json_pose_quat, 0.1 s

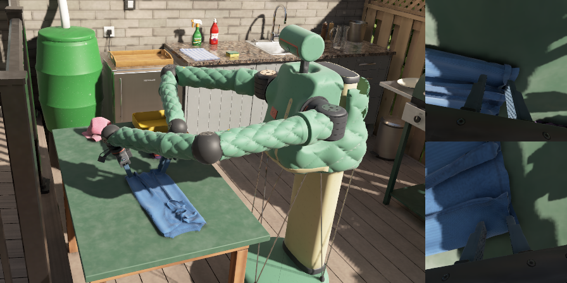R 649 -172 837, 34 0 -94, 0 -100 0, 33. L 806 -169 844, -34 0 -94, 0 -100 0, 31. Base. Camera 1232 1521 1856, -40 -81 -44, -91 41 7
{"right": {"position": [0.649, -0.172, 0.837], "rotation": [0.001, -0.985, -0.001, -0.173], "gripper": 0.033}, "left": {"position": [0.806, -0.169, 0.844], "rotation": [0.002, -0.985, 0.001, 0.173], "gripper": 0.031}, "base": [0.000, 0.000, 0.000]}

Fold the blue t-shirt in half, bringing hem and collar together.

{"right": {"position": [0.649, -0.172, 0.826], "rotation": [0.001, -0.985, -0.001, -0.174]}, "left": {"position": [0.806, -0.169, 0.826], "rotation": [0.001, -0.985, -0.001, 0.172]}}
